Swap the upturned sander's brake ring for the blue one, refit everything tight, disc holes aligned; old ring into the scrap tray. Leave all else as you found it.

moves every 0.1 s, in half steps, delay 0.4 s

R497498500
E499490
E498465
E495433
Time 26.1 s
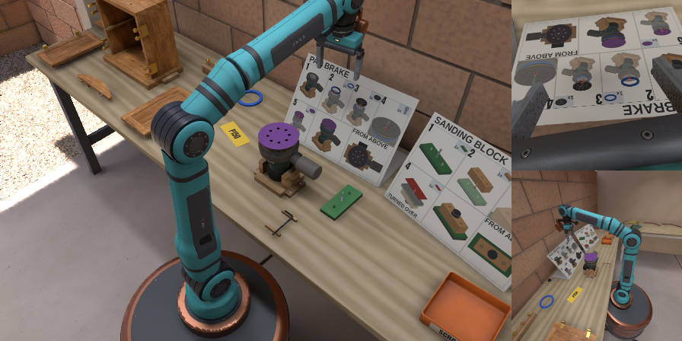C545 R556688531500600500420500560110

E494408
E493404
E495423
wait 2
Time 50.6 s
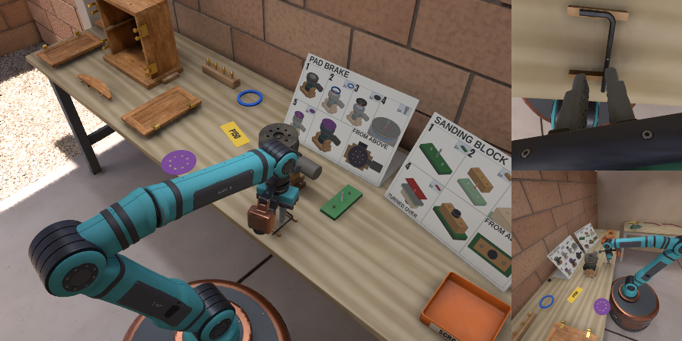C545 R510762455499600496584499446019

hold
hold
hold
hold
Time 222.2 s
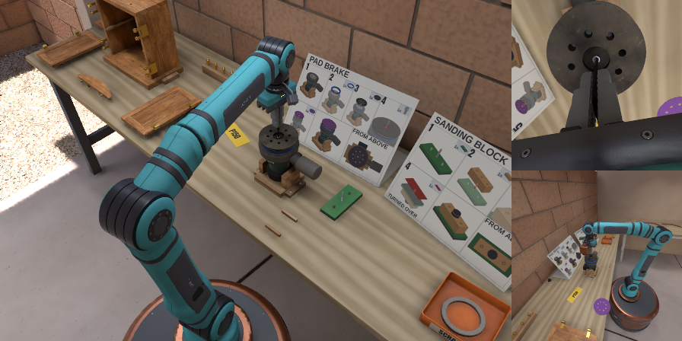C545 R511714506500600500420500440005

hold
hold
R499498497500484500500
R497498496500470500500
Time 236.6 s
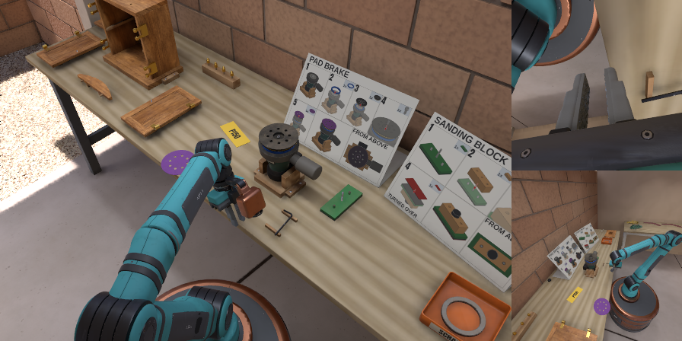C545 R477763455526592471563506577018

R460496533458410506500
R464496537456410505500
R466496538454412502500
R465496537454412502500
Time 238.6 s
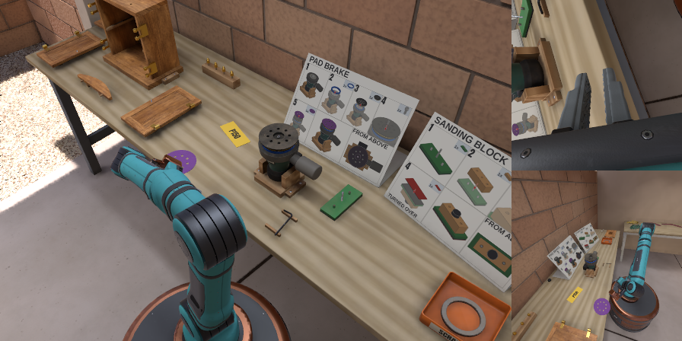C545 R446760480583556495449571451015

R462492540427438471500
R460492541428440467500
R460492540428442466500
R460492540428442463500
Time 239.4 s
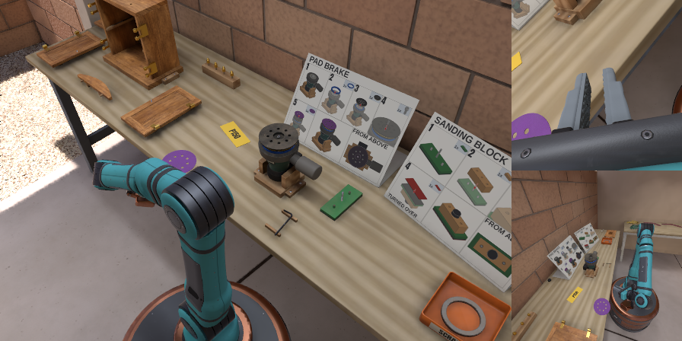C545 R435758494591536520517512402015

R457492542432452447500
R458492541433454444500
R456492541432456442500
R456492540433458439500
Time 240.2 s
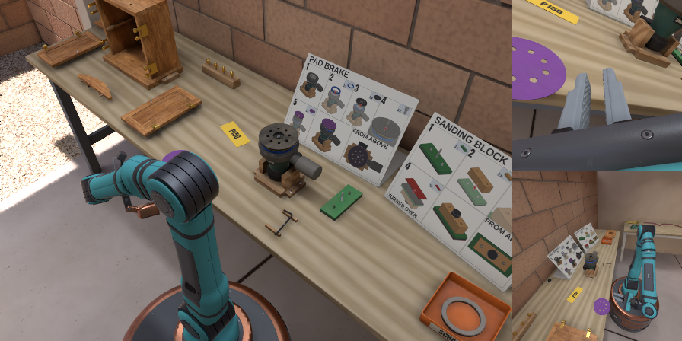C545 R422756507586515550544429446015

R467494529460474448500
R475496520472480458500
R484496512482486471500
hold
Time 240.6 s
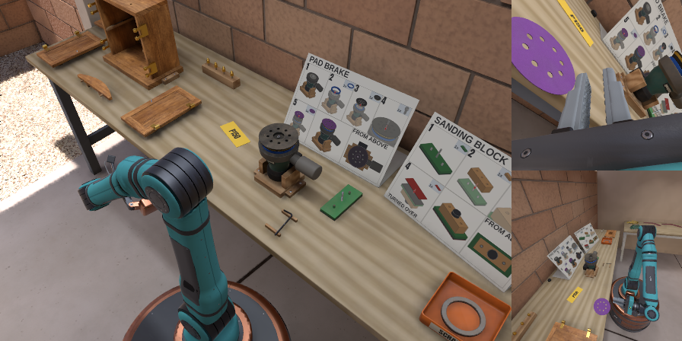C545 R415755514577506563522404481015

hold
hold
hold
R500498498
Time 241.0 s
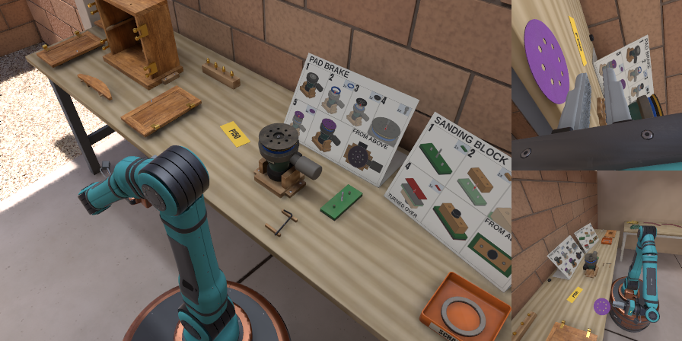C545 R411755517570500571501400499015

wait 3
R501496496
hold
hold
R501518496
R503540499
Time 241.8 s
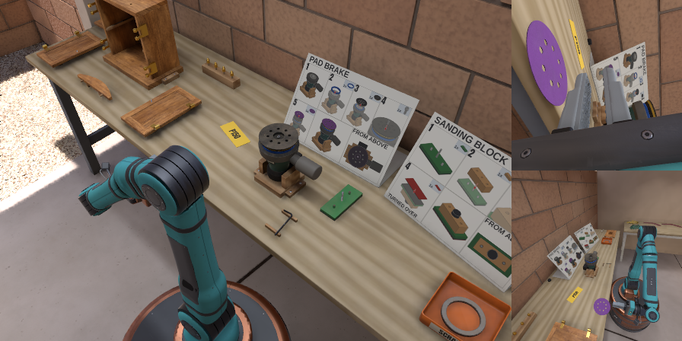C545 R410755518570500572500400500015

R503568499
R503582499
R504578501500502500500
R508562506
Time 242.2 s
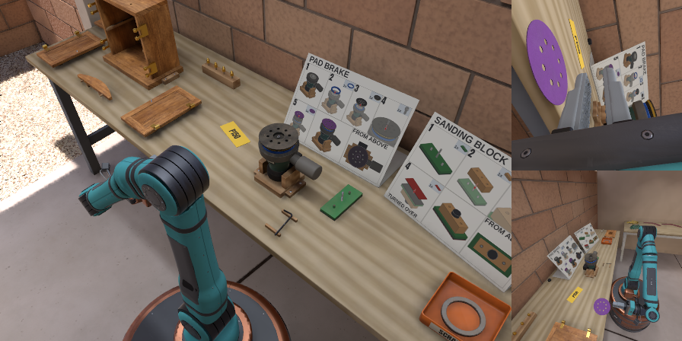C545 R411757517570500572500400500015

R513540509
R515522513
R513510510
hold
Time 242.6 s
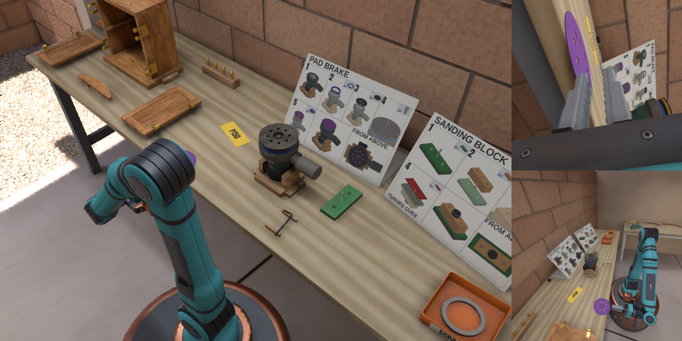C545 R411769518570499571499400500015

hold
hold
hold
R501496498500500500485
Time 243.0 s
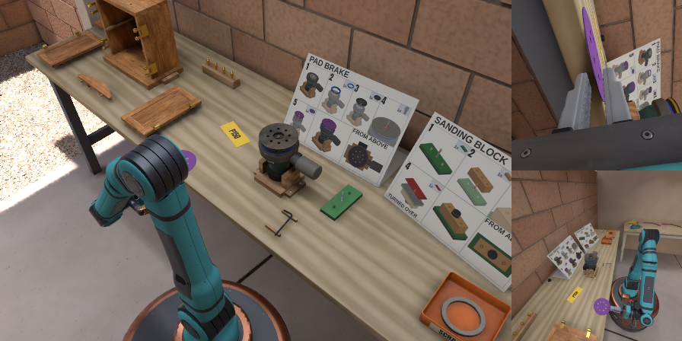C545 R413772520570500571500400500015

hold
hold
hold
hold
hold
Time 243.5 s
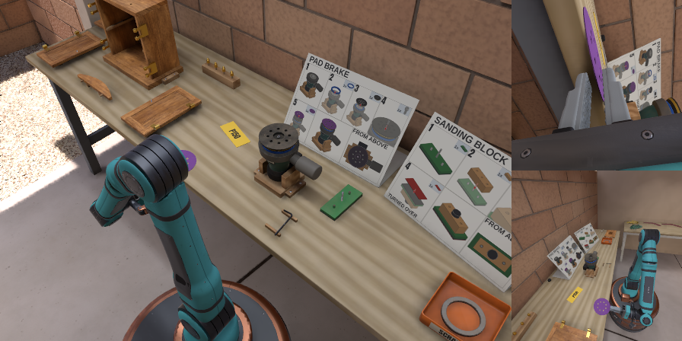C545 R413772520570500571500400500000

R510476496500500502500
R524454494498502504500
R553430491497502507500
R579418488495504507500
R598412487495504506500
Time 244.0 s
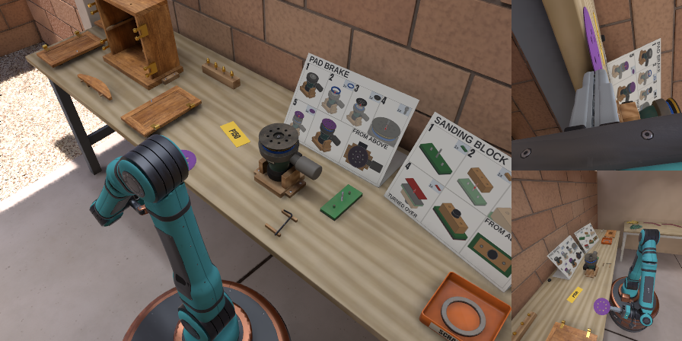C545 R413772520570500571500400500000

R609408484496504507500
R610408482497502508500
R610406483
R610406483500502503500
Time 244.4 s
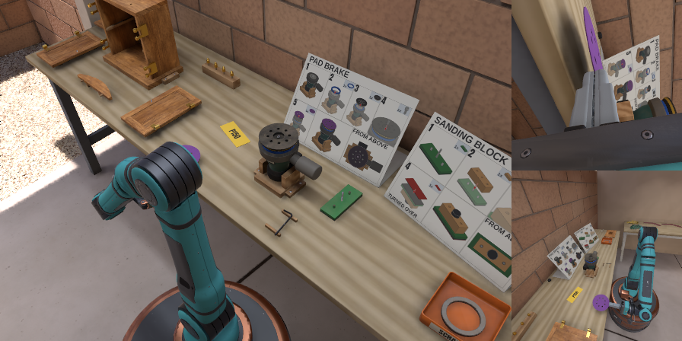C545 R421762519571503570503400502000

R609406483
R609406484
R610404485504502498500
R610404483503502495500
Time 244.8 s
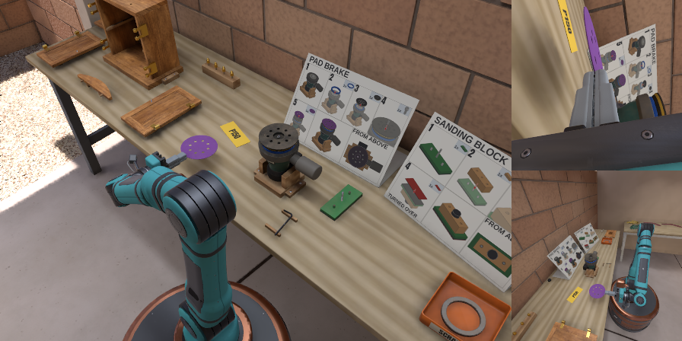C545 R438749517572507569506400504000

R610404483504504493500
R614408481505508491500
R616416475505516491500
R617442463504532493500
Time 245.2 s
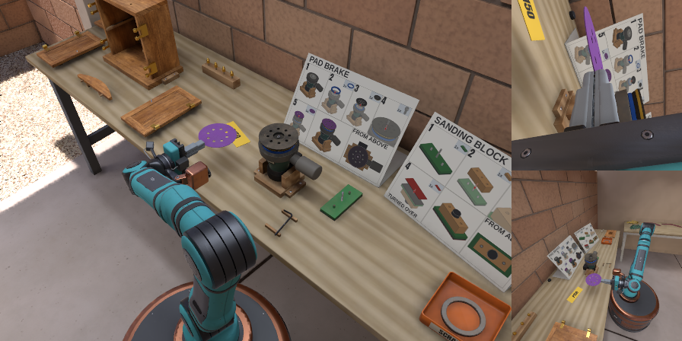C545 R456734515573507568507400503000

R613468453503548495500
R606492448502560496500
R592504448501562496500
R574510456500554498500
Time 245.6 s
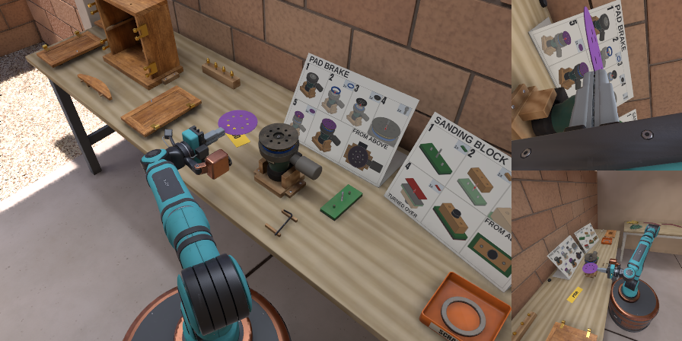C545 R474721512576503565503400501000

R555514466500542498500
R537518480500528498500
R524522489
R514518497
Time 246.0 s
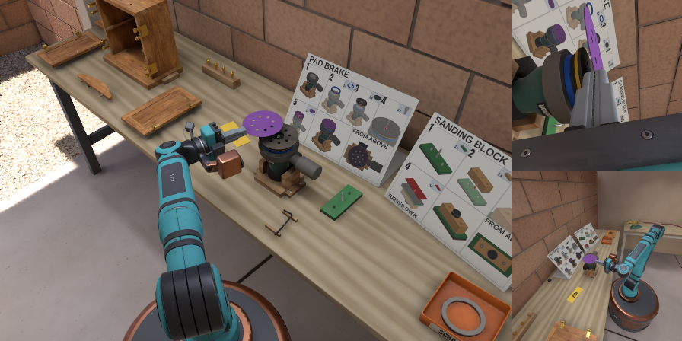C545 R490719504591501541501400500000

hold
hold
R500500500
hold
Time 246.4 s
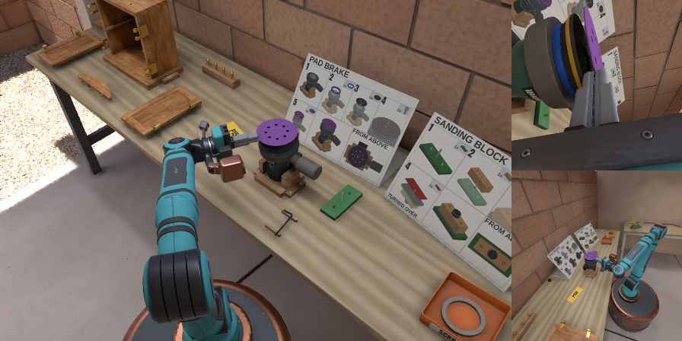C545 R496722501596500527500400500000

hold
hold
hold
R498498501
hold
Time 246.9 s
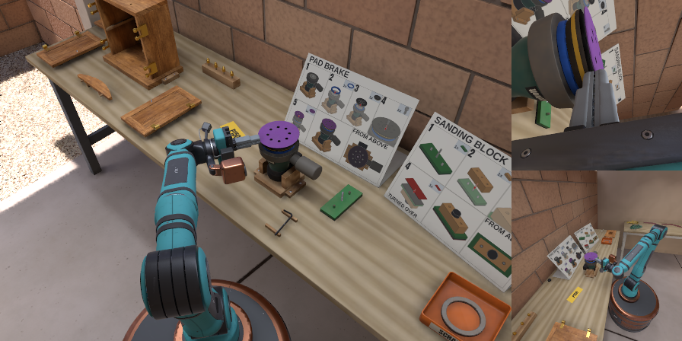C545 R497723501597500526500400500000

hold
R500502500
R500504500
hold
R500504500
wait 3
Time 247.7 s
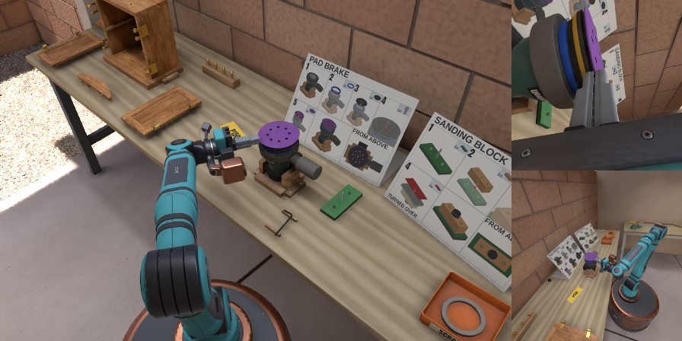C545 R497723501597500526500400500000

hold
R500498500500500500512
hold
hold
hold
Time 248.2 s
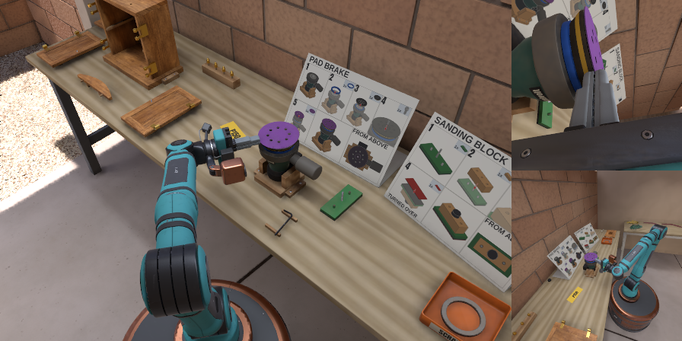C545 R497724501597500526500400500000

R496498498
R486500495
R483488494
R482466496
R497458500500500500497
R520466506
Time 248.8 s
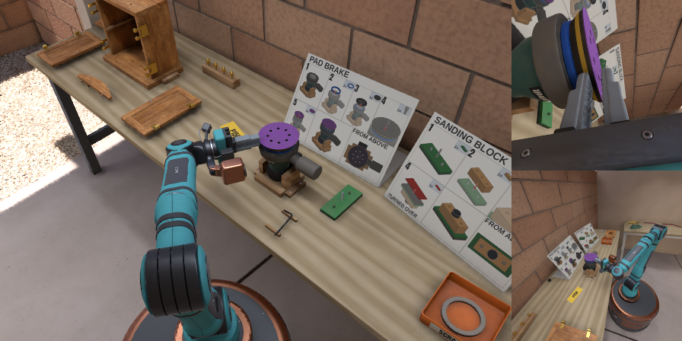C545 R497724501597500526500400500012

R548482511500500500495
R572494519
R581498521500500500495
R575500521
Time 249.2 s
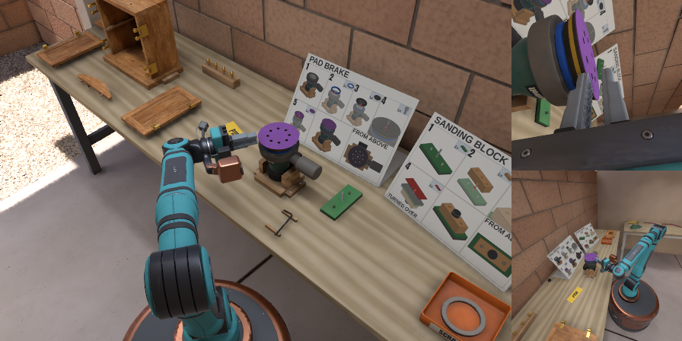C545 R495720501597500526500400500008

R556500514
hold
hold
hold
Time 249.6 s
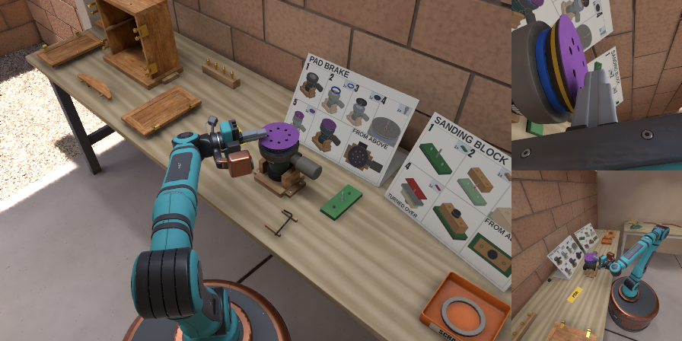C545 R505718504597500526500400500000

hold
hold
R499504498
R499508498
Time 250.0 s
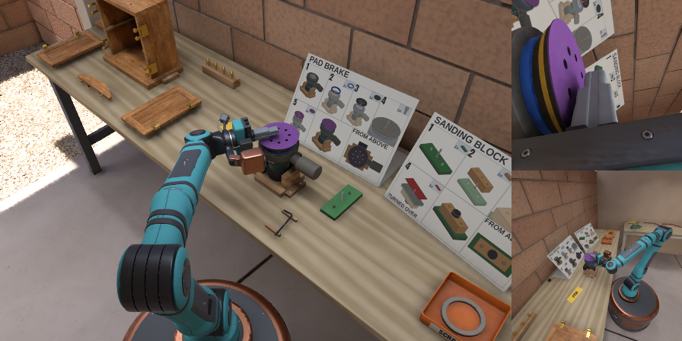C545 R511719505597500526500400500000

R499510498
R499510498
R499508498
R498508499
R498510498
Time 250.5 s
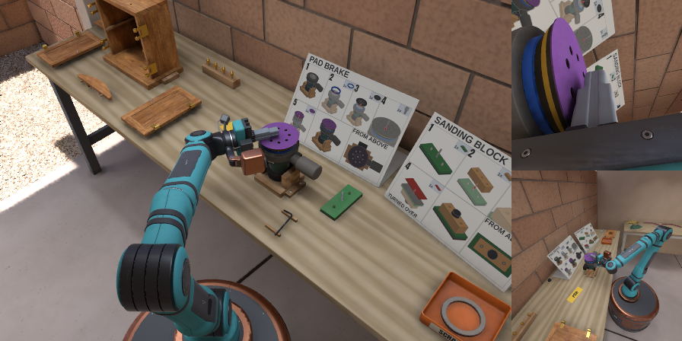C545 R511720505597500526500400500000

R497512499
R498498499
hold
hold
hold
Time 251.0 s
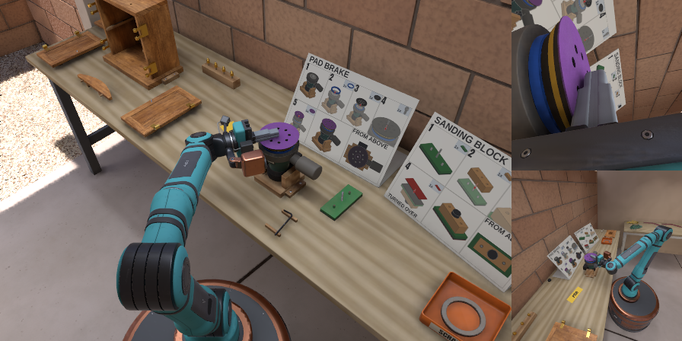C545 R511721505597500526500400500000

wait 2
R493478498
R485458496502500499517
R458438487
R432432481502500499523
R409432475
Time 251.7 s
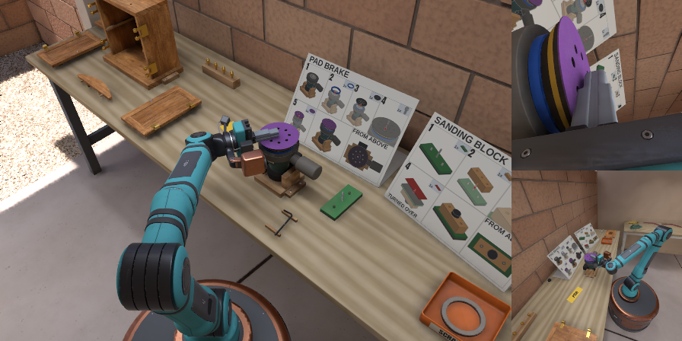C545 R511720505597500526500400500000

R400436479500500500507
R411444474
R429456481
R454472486
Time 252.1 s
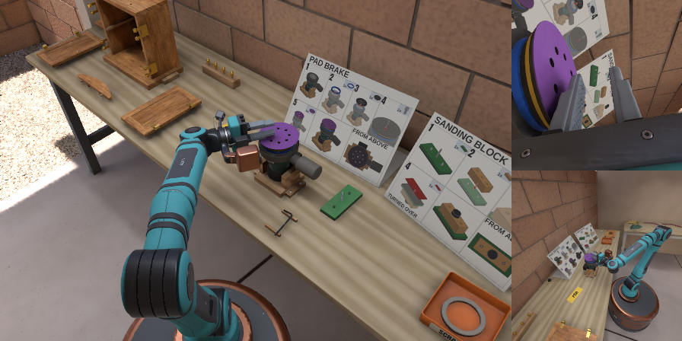C545 R505712504597500526500400500033

hold
hold
hold
hold
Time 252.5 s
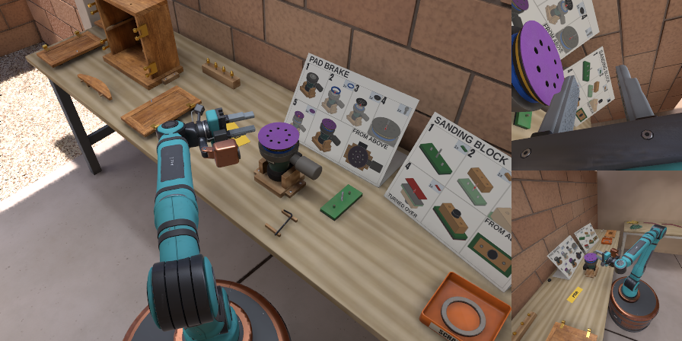C545 R492704500597500526500400500040

hold
R498498500
hold
hold
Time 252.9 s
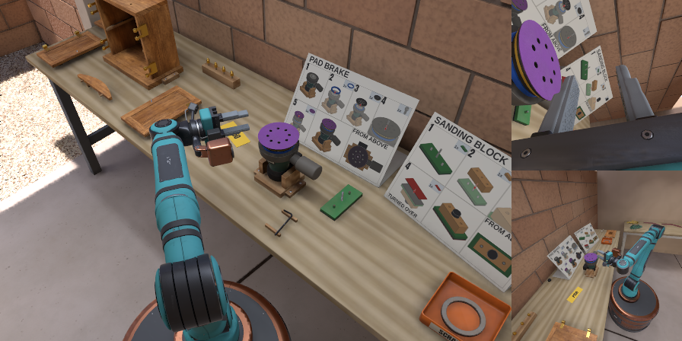C545 R490703499597500526500400500040

hold
hold
hold
hold
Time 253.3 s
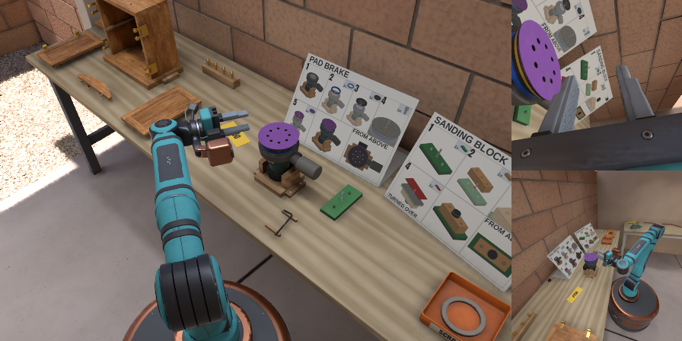C545 R490703499597500526500400500040

hold
hold
hold
hold
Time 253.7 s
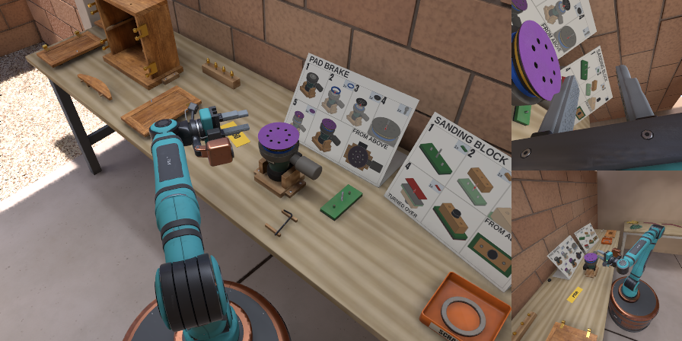C545 R490703499597500526500400500040

done
